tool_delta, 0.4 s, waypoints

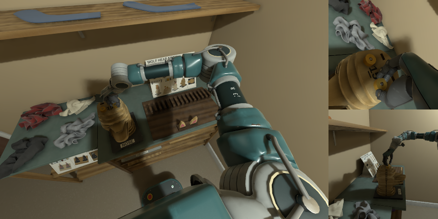R -253 437 355, -1 100 -1, -90 0 44, 19, tips 12 30 124, 25 63 125, 7 65 125, -10 43 56, -22 42 51. Base. Head -20 53. Camera 710, 0 80 60, 100 0 0

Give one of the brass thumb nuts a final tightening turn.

R495501494501498505505t500497500i500503500m500503501r500500500l500500500 B500500500 E500500
